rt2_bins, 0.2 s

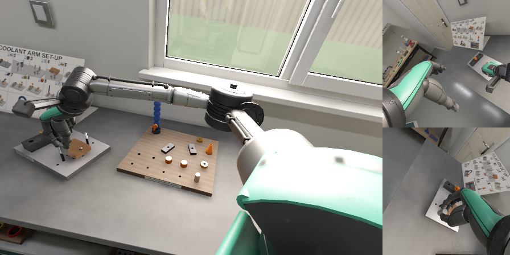R 625 -191 138, -1 1 -100, 98 22 -1, 10, tips 15 34 125, 24 59 125, 6 60 125, -10 43 56, -22 42 51. L 556 -38 488, 0 0 -100, -100 0 0, 96, tips 15 12 123, 21 -106 124, 4 -106 125, -13 -107 122, -28 -104 102. Base. Head -53 26. Camera 135 -74 488, 45 -72 -53, -79 -60 14

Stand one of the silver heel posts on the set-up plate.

0 155 137 118 128 128 124 255 128 128 128 128 128 128 128 128 128 128 128 128 128 128 128 128 128 128 128 128 128 0 128 128 128 128 128 128 128 128 128 128 128 128 128 128 128 128 128 128 128 128
